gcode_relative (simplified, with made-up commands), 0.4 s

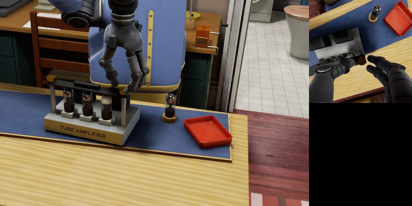R 679 -25 200, -1 1 -100, 56 83 0, 33, tips 0 -27 176, 15 28 177, -15 28 177. Camera 1725 33 725, -87 3 -49, 1 100 5

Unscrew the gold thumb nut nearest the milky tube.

G91 G1 X0.4 Y0.7 Z-4.5 A0.0 B0.1 C-0.3 S36.1
M100 (thumb) 0.0 -2.1 0.7
